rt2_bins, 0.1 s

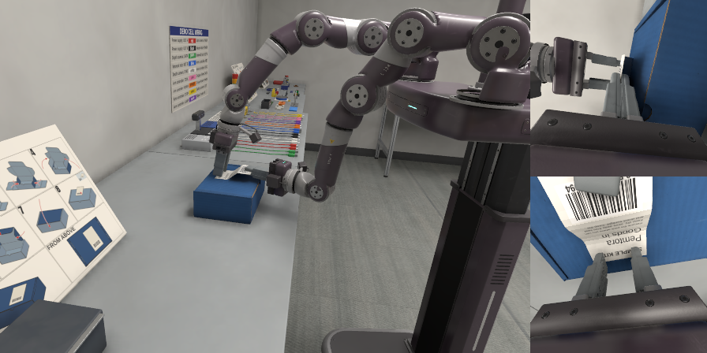R 613 -129 96, 17 -3 -98, 18 98 0, 36. L 522 -108 106, 87 -49 0, 0 0 -100, 0. Base. Camera 521 904 478, -4 -93 -36, -100 2 6

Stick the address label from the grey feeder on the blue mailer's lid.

0 128 128 128 128 128 128 157 128 128 128 128 129 128 216 128 128 128
